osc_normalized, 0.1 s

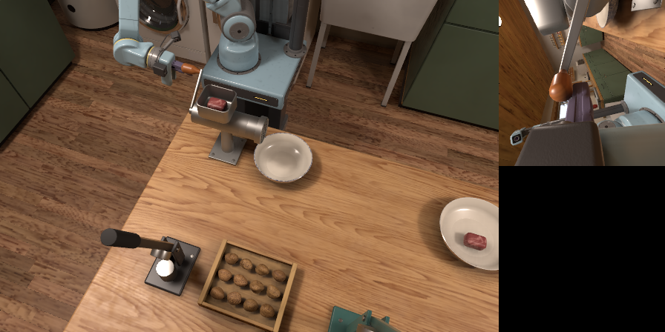R 376 -26 184, 0 99 -13, -1 -13 -99, 0. Base. Camera 1071 413 959, -50 -18 -85, -35 94 0

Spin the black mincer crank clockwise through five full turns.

[0.109, 0.004, 0.110, 0.000, 0.000, 0.000, 1.00, 0.000, 0.000, 0.000]
